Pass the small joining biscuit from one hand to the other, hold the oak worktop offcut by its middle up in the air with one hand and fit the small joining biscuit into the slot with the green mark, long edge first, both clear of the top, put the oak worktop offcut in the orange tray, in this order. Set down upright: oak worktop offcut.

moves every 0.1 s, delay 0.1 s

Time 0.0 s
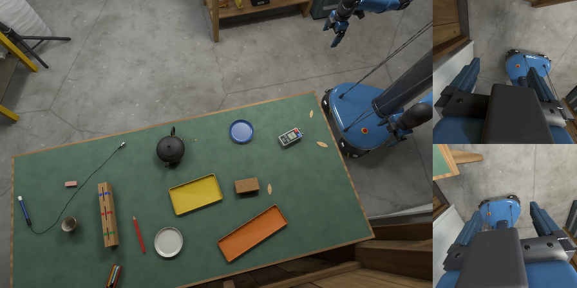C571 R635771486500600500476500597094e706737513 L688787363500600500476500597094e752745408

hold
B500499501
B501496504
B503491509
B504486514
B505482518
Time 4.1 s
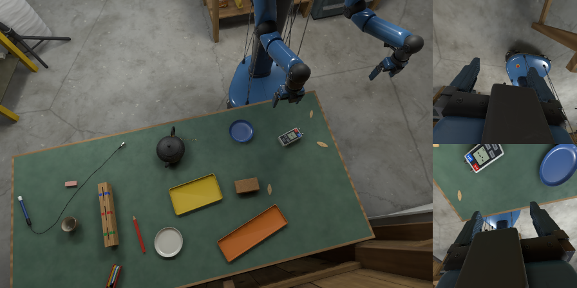C571 R573771394500600500402500480094e550737468 L698787442500600500402500480094e657745508

B513462539
B511465535
B509469531
B508473527
B507477524
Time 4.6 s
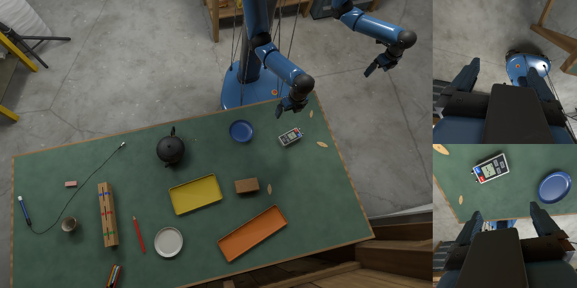C571 R575771383500600500406500467094e542737452 L692787448500600500406500467094e643745507

B506481519
B505486514
B503490510
B501494506
hold
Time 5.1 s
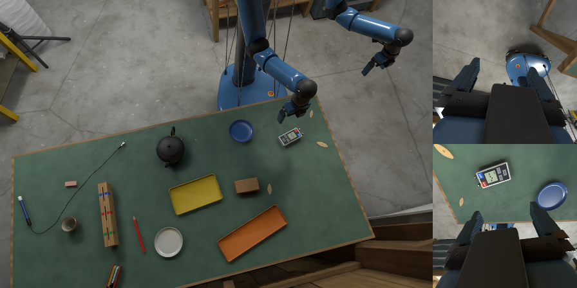C571 R577771378500600500408500461094e540737445 L690787450500600500408500461094e636745506

hold
hold
hold
hold
hold
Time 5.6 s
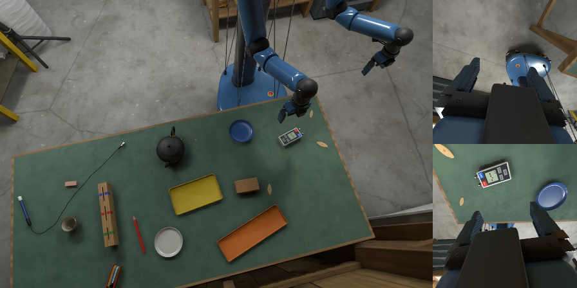C571 R577771379500600500408500461094e539737445 L690787451500600500408500461094e635745506

R507500504499496500468 L496497497497501502460
R516501508499491499500 L492493495493503504460
R524501513499487499500 L489490493489505506460
R529501516499484500500 L487488491486506507500
R531502517500483500500 L486487490485506508500
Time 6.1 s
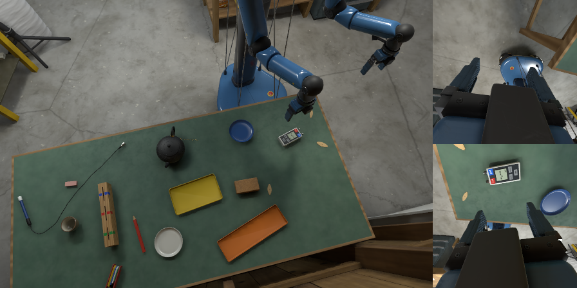C571 R585772383501600499415500447074e542737446 L686784448493599488406489467089e635746508

R531503516501483500500 L484487489485506509460
R531503516501483501500 L484486489486506509460
R531503517501482501500 L484486489486506509463
R532502517500482500500 L484486490486506510500
R532502517500483499500 L484485491486506510500
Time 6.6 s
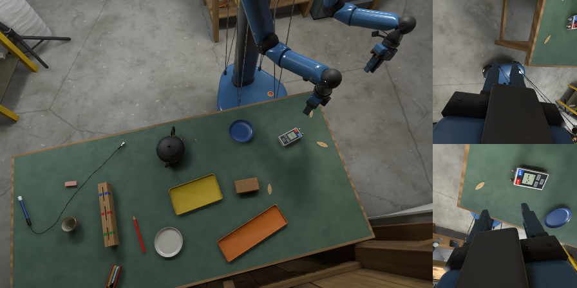C571 R603773392499600500438500422062e550735448 L677776442473589463407466485017e634747512

R531502517500483499500 L484485491487506510500
R531505516500483500500 L484485491487507510500
R528517515500484500500 L485485490487507510500
R523527512500487500500 L485485490487507510500
R513528507500493500500 L484484491487507510500
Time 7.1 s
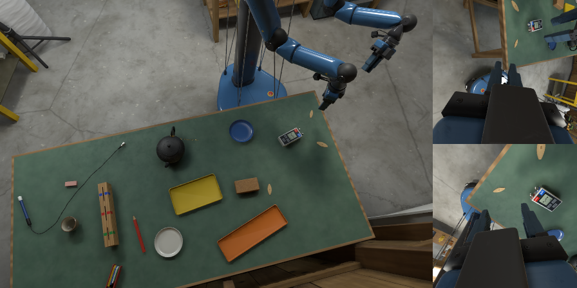C571 R620779400499600500466500406062e558732450 L669768437452570448415447507015e634747513

R504523502500497499500 L484484492487507510500
R500513500 L484484492487508510500
R499503500 L484484492488508510500
L484483493488508510500
L484484493487508511500
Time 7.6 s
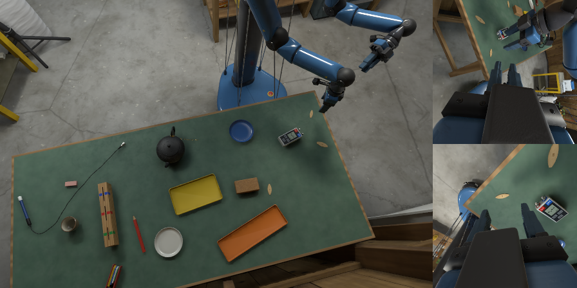C571 R622787401500600500470500405062e560731451 L660759432432546442430437533015e636746512

L485484493487507510500
L487485494488506509500
L490488496491505507500
L493492497494504505500
L496496498497502503500
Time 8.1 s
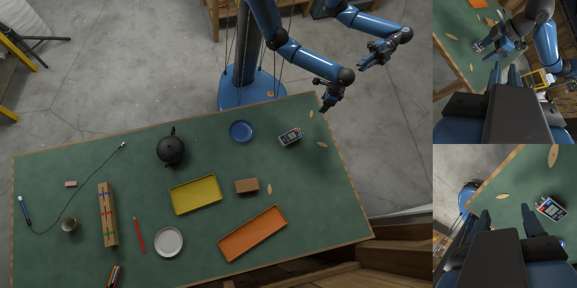C571 R622787401500600500470500405062e559732451 L653751429420521444446436554015e637746511

L498498499498501501500
hold
hold
L500501501
R500505500e500505500 L500505501e499505501
R500513500e500513500 L500512500e499513501
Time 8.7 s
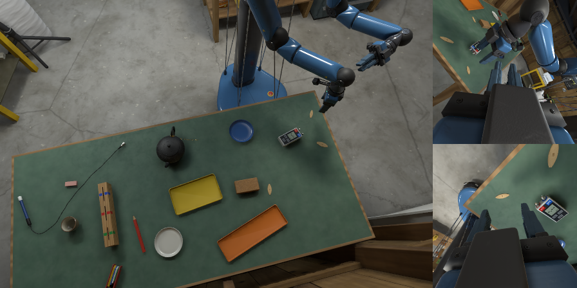C571 R622787401500600500470500405062e559732451 L652751428419518445448436556015e637746510

R500520500e500519500 L500520500e499519500
R500524500e500521500 L500524500e499521500
R500524500e500521500 L500525500e499521500
R500522500e500520500 L500522500e499521500
R500519500e500520500 L499518500e500520500
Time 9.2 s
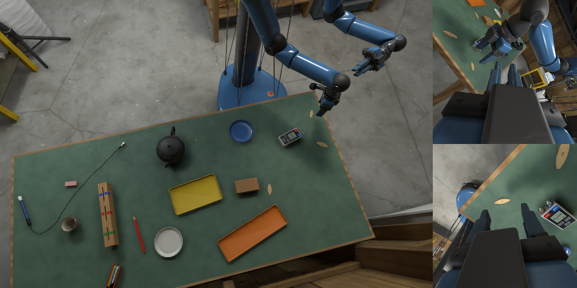C571 R622799401500600500470500405062e559741451 L652762428419518445448436556015e637755510

R500514500e500520500 L499514500e500520500
Re500513500 Le500513500
hold
hold
R499501501
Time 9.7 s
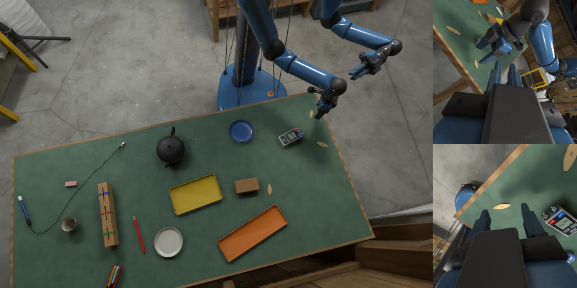C571 R622805401500600500470500405062e559749451 L652768428419518445448436556015e637763510

hold
hold
R498507503
R495515507500499500500
R493521509500498500500
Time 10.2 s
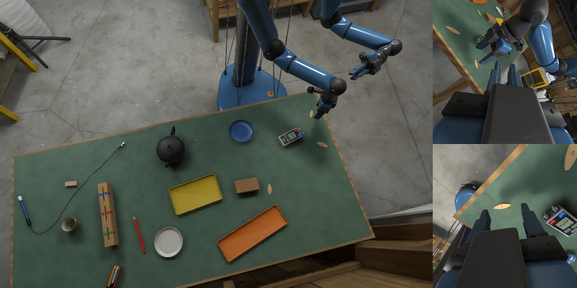C571 R622806402500600500470500405062e559749451 L652768428419518445448436556015e637763510

R493524508500498500500
R495523506
R499518502
R500513500
R500509500
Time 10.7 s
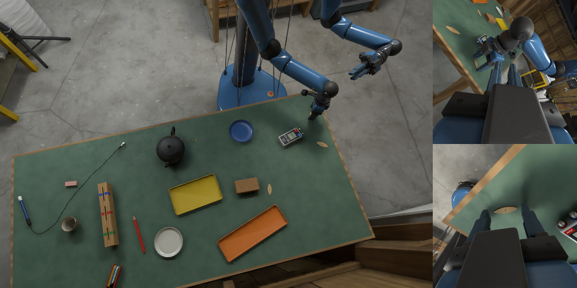C571 R619818405500600500472500404062e556752454 L652768428419518445448436556015e637763510

R500505500
hold
hold
L501501499
hold
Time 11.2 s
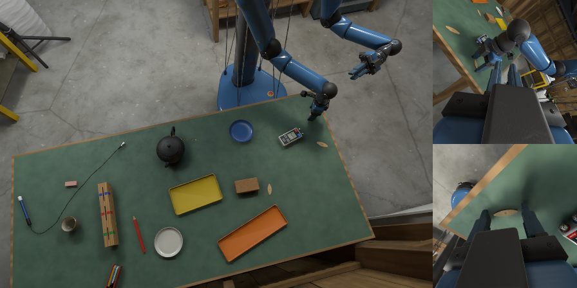C571 R619820405500600500472500404062e557752454 L651768429419518445448436556015e637763510

R500502500
R500501500500500500479
R500500500
hold
hold
hold
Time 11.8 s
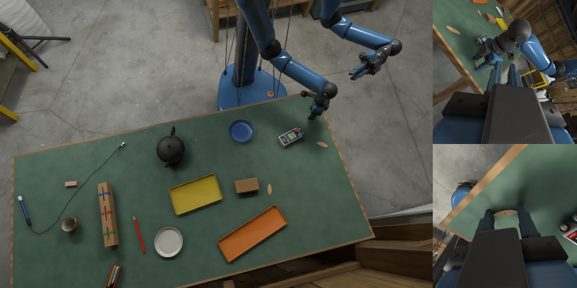C571 R619820405500600500472500404046e556752454 L652768428419518445448436556015e637763510

hold
R500500500500500500493
R500500500500500500504
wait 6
R499489500500500500492 L494500498
R499476500 L488501495501501500500
R497465500497498499500 L482502493501503500500
R493459501494497497500 L477502491500503500500
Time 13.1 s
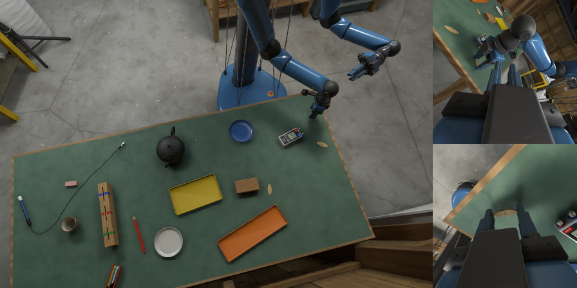C571 R619814405500600500472500404046e556752454 L649769427418519446448436556015e636763510

R489462501490496496500 L473503490500503500500
R487470501487495494500 L470503489501504500500
R486479501486494494500 L469503488501504500500
R486484501486493494500 L469503488501504500500
R486485501485494493500 L470503488501504500500
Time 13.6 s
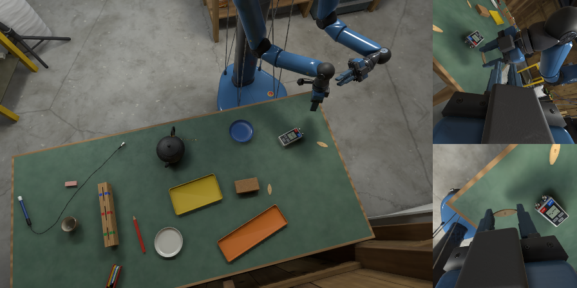C571 R614796406510597480480483404046e545760463 L634770421414519452452435559015e631764509

R486485500485494493500 L471503488501504500500
R486484501485494493500 L472503489501504500500
R486484501486494493500 L474503489
R486484501486494493500 L477503491500502500500
R486484501485494493500 L480503492
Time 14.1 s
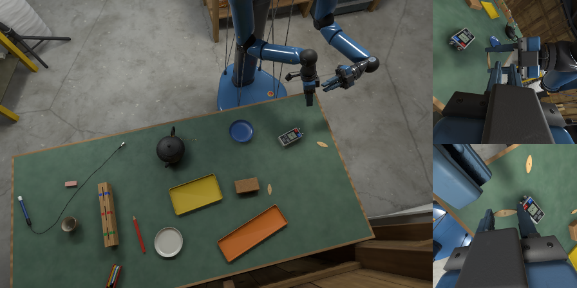C571 R606787406526586456487458410046e530766475 L618772415411520458456434561015e628764507

R487485502486494494500 L481503491
R488485502487495494500 L482504492
R490488501490496495500 L483504492
R493492501493497496500 L483504492
R497496501496499498500 L486503494
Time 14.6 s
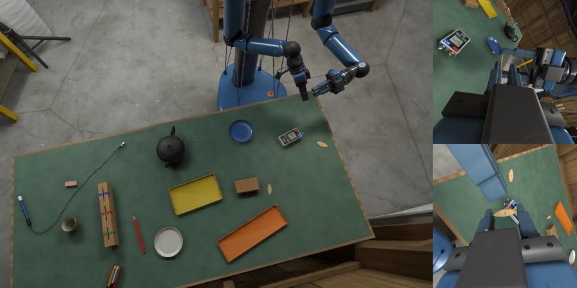C571 R599779407541569441490439422046e515767486 L607774410411520460457434562015e625764506

L490502496
R500500500 L495501498
L499500499
hold
hold
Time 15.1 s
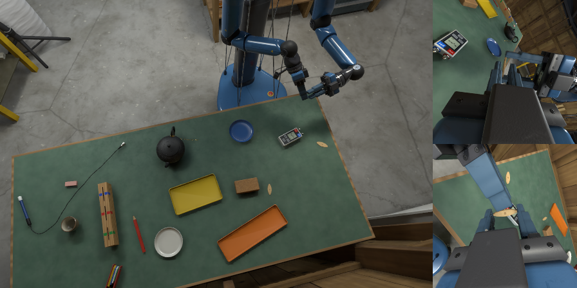C571 R598778407542567439490436424046e513767487 L602775408411520460457434562015e624764506

L494501498501501500500
L489503496501502500484
L492502497
hold
hold
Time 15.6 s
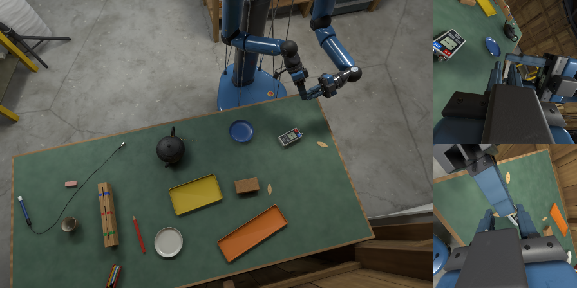C571 R598778407542567439490436424046e513767487 L599776407410520461458433562015e624764505

hold
hold
hold
hold
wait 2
R500500500500500500516
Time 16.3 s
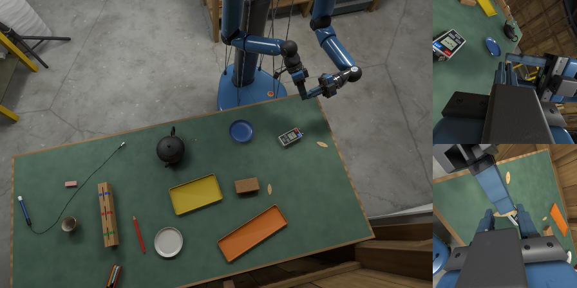C571 R598778407542567439490436424046e513767487 L599776407410520461458433562003e624764505

hold
hold
hold
hold
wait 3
R494496503
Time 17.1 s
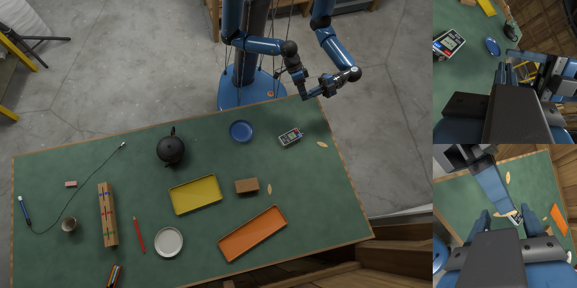C571 R598778407542567439490436424062e513767487 L599776407410520461458433562003e624764505

R487493507
R482492510
R481490510
R483491509
R488494507
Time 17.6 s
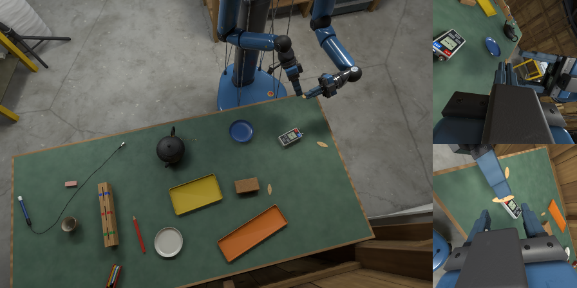C571 R590774412542567439490436424062e507766492 L599776407410520461458433562003e624764505

R494497503
hold
hold
hold
B500497500
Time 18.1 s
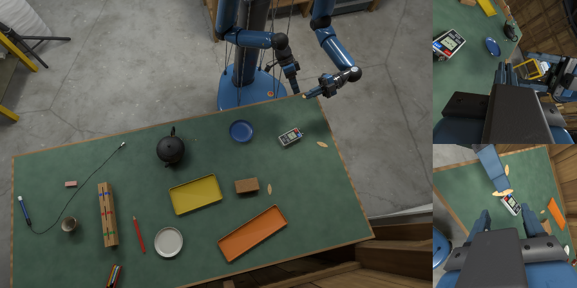C571 R588773413542567439490436424062e505766494 L599776407410520461458433562003e624764505

B501491500
B502484499
B502477499
B502471499
B503465498
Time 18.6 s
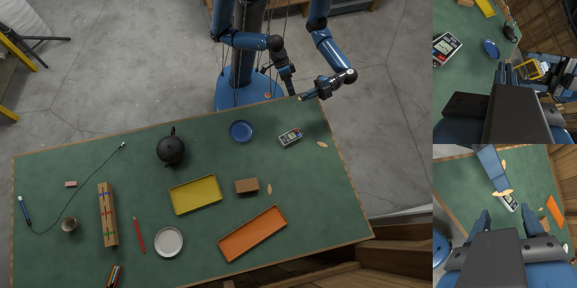C571 R581773409542567438490436424062e499766491 L592776403410520461459433562003e618764501

B504460498
B504456498
B504452498
B505447497
B506443497
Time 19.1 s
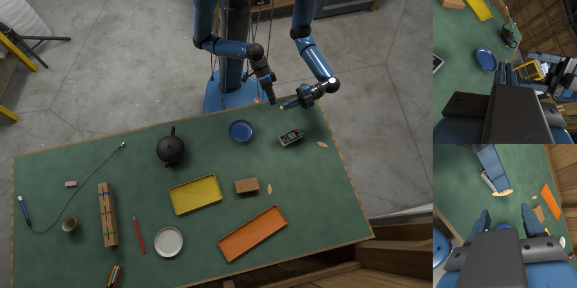C571 R558773398542567438489436424062e478766480 L569776391410520462459433562003e597764490

B506441497
B505439497
B505437497
B506436497
B506437497
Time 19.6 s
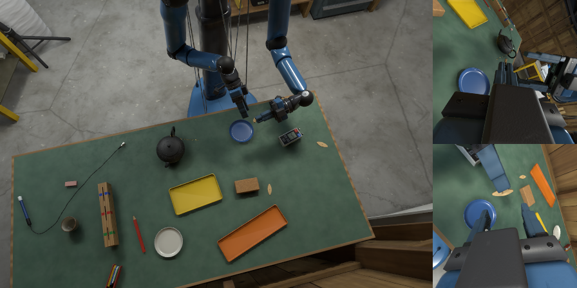C571 R525773381541567438488436424062e448766465 L537776375409520463460433563003e567764474

B506437497
B506439497
B505441497
B505443497
B505446498
